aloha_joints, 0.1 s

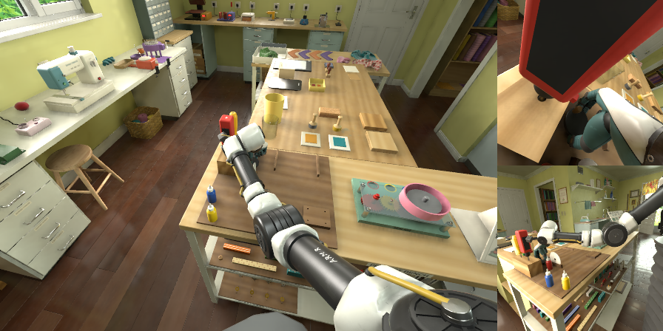R joints 47 2 51 -20 -67 36, 670 -305 28, 0 0 -100, 83 -56 0, 50, tips 15 12 125, 24 77 125, 6 77 125, -10 40 61, -21 39 56. Torso joints 390. Base. Head -23 42. Camera 77 -36 617, 67 -29 -69, -39 -92 0
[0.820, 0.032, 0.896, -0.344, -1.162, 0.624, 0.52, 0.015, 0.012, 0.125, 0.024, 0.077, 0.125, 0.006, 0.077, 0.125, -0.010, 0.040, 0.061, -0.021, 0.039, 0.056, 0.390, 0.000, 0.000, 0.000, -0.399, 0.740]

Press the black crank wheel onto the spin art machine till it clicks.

[0.831, 0.033, 0.952, -0.334, -1.223, 0.599, 0.37, 0.017, 0.045, 0.118, 0.023, 0.061, 0.122, 0.005, 0.060, 0.120, -0.010, 0.040, 0.058, -0.021, 0.040, 0.054, 0.391, 0.000, 0.000, 0.000, -0.399, 0.739]
